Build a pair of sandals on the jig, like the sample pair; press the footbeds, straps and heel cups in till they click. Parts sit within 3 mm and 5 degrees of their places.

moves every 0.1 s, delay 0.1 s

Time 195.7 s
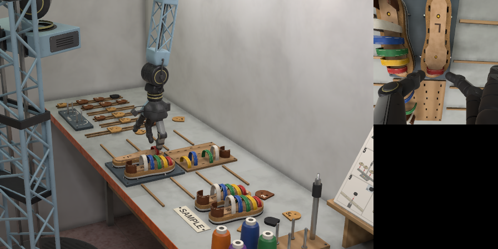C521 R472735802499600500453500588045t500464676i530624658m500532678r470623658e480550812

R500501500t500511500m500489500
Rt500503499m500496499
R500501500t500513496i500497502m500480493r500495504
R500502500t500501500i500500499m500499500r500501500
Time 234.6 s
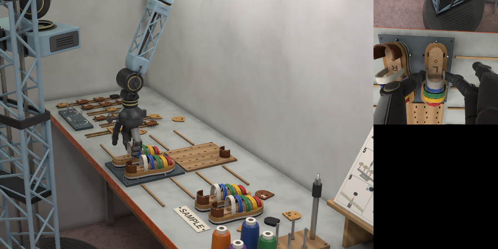C521 R450737789499600500453500588038t500467675i530595676m500529677r470595676e483559812

R500509500
R500511500
R500514500
R500515500
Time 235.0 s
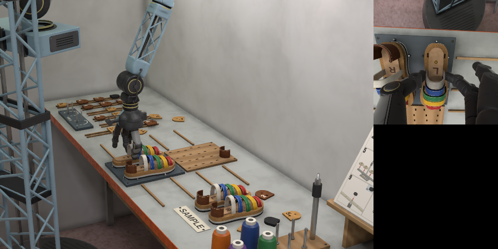C521 R450740789499600500453500588038t500468675i530595676m500529677r470595676e483562813

R500517501
R500518501
R500517501
hold
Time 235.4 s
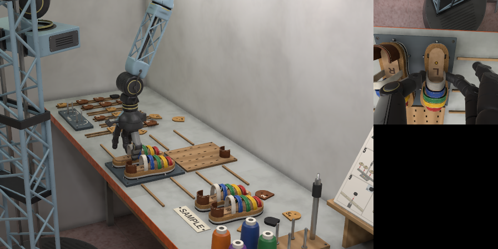C521 R450741789500600500453500589038t500468674i530595676m500530676r470595676e484563813

hold
R500509501t500528490m500455481r500499500
R500503501t500526492m500459484
R500499501t500524493m500461485
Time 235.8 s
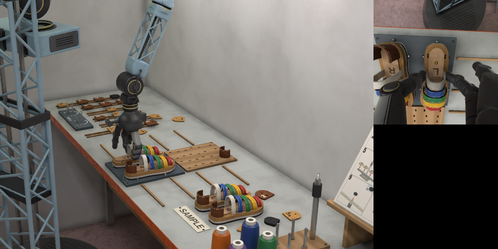C521 R450741789500600500453500588038t500468674i530595676m500530676r470594676e484563813

R500497501t500523493m500463486
R500497500t500523493m500465487
Rt500522493m500466487
Rm500467487
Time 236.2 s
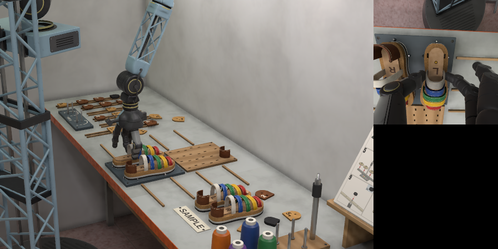C521 R450740789499600500453500588039t500467675i530595676m500529677r470594676e483562813

R500499500t500521494m500467488
hold
Rm500468488
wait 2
R500501500t500511497m500483495
Rt500499500m500499500
R500501500m500501500
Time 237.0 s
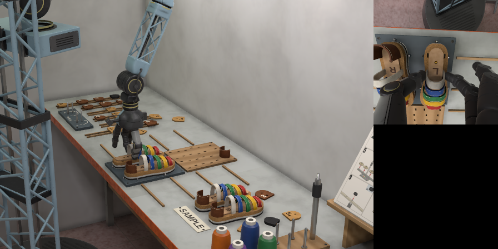C521 R450740789499600500453500588040t500466675i530595676m500530678r470594676e483562813

hold
Rt500500499
Rt500499500i500502499m500501500r500502499
R500498500t500495500i500504498m500505500r500504498
R500494500t500493500i500515492m500508500r500517491
R499480500i500517490r500520489e494478497
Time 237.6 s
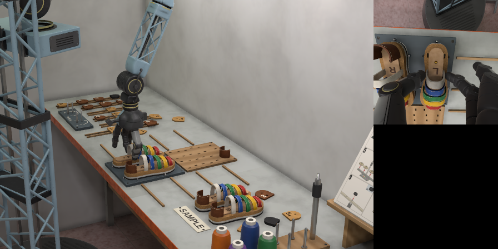C521 R450739789499600500453500588049t500462675i530598675m500534678r470597675e483561813

R500467500t500497500i500516490m500503500r500516490e489462495
R504461501t500500501i500514490r500513490e485454492
R511466502t500500501i500511492r500511492e485455490
R527475506i500508493e486463486
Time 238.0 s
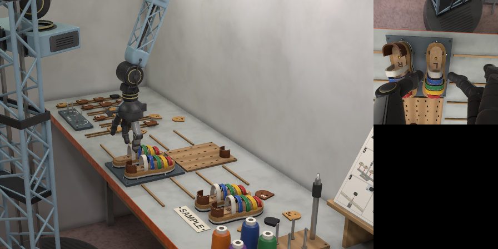C521 R450729789500600500453500588057t500459675i530616664m500539678r470616664e479549811

R541484508i500505496r500504497e488470482
R552493510r500501499e492481479
R555498511e496490478
R556501512e499497478
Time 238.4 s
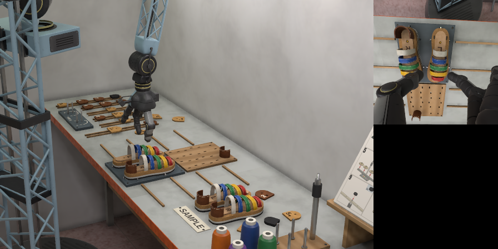C521 R467721793499600500453500588057t500458676i530625657m500539678r470624657e474536803

R556502512500499499500e501501478
R555502511e503505478
R555502511e504508480
R555502512e505511482
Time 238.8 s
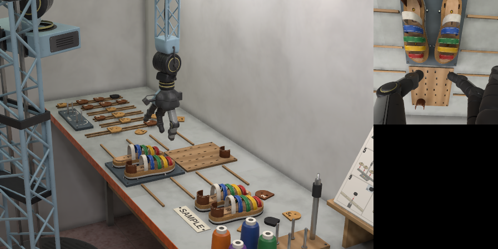C521 R487722797500600500453500588057t500458676i530625657m500539678r470624657e475537796

R555503512e506515484
R556502511e507516486
R555502511e508519488
R555503511e508521490
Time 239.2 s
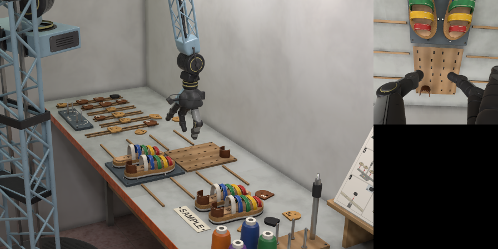C521 R512723803499600500453500588057t500458676i530625657m500539678r470624657e478544788

R555504512e509524493
R554507512e510529497
R551511511e511533499
R540520508e511536502
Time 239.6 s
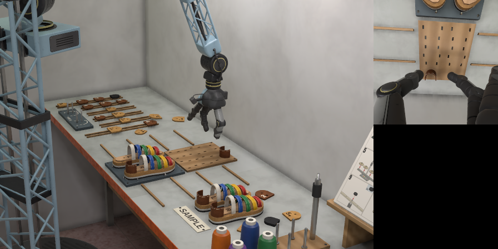C521 R531724807499600500453500588057t500458676i530625657m500539678r470624657e481552786

R527527506e510535504
R512537503e510538505
R504542501e508537505
R499538499e506532503
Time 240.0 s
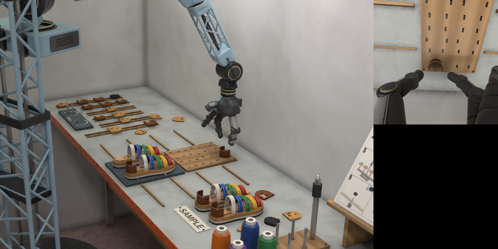C521 R543734810499600500453499588057t500458676i530625657m500539678r470624657e485567787

R499528500e504524502
R499514500
R499506500
hold
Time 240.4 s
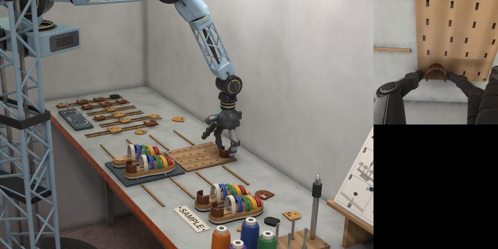C521 R543746810499600500453500588057t500458676i530625657m500539678r470624657e487578787

hold
hold
R499500501t500502500m500499500
R499500502t500505500m500495500
Rt500505500
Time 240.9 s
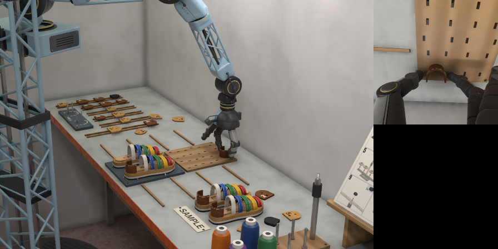C521 R543747810500600500453500588056t500459676i530625657m500539678r470624657e487578788

Rt500505500m500495500
Rt500505500m500496500
Rt500505500m500496500
R500500500t500505500m500496500
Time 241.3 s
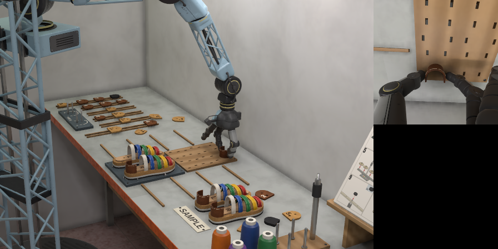C521 R543747810500600500453500588046t500464676i530625657m500533678r470624657e487578788

Rt500501500m500500501
Rt500513496i500498502m500481494r500497503
Rt500525491i500495505m500462484r500493506
Rt500534485i500492507m500450474r500493506
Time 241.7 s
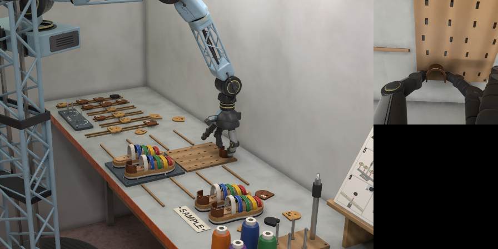C521 R543747810500600500453500588038t500468675i530623659m500529677r470622660e487578788

R500499500i500492507m500453476r500492506
R500494500t500534486i500492506m500453476r500492506
R499487500i500492506r500492506
R495478499i500493505r500492505
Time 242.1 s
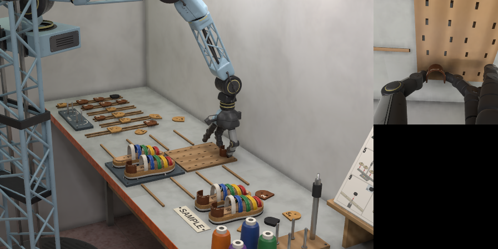C521 R543746810500600500453500588034t500470675i530614666m500528677r470613666e487577788

R488473497i500493504r500492505
R473473493i500496502m500452475r500493504
R458477490t500533486i500496502r500493504
R448483488i500494503r500494503
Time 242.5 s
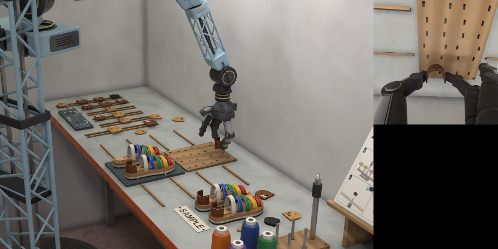C521 R533735808500600500453500588036t500470675i530606671m500529677r470603673e484562787

R445488487i500493504r500495502
R445491487
R445492487i500495502r500496502
R445492487
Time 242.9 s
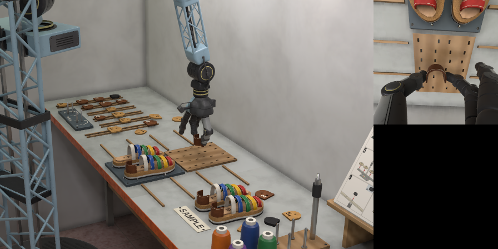C521 R514731803501600500453500588037t500470675i530599675m500529677r470598675e481552788

R444493487
R444493487i500498501m500450474r500498501
R445493487
R445493487
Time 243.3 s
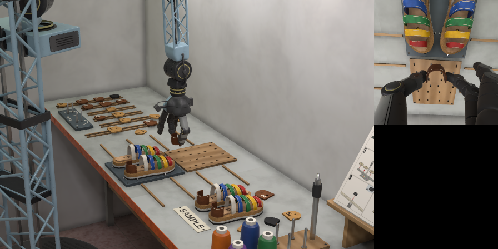C521 R489727796501600500453500588037t500470675i530595676m500530678r470595676e478542795

R445492487
R445492487
R444493486
R445494487e500503518
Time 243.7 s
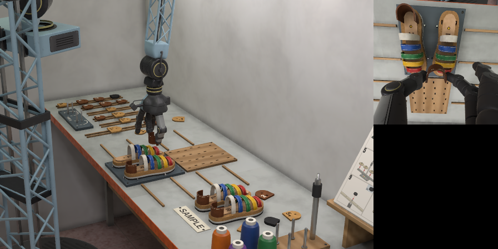C521 R470725791501600500453500588037t500470675i530595676m500530678r470595677e477540801

R445494487e502507516
R446498487e505515514
R448504488e509524513
R461515491e513533510
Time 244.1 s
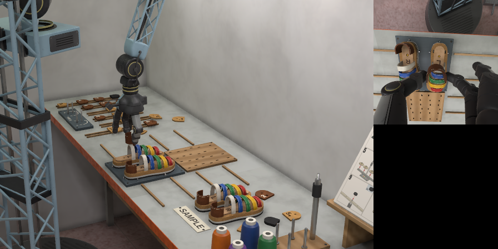C521 R446723785500600500453500588037t500470675i530595676m500530678r470595677e478546809

R476523494e514539508
R490528497e512539506
R497528499e510534505
R500519501e505523503
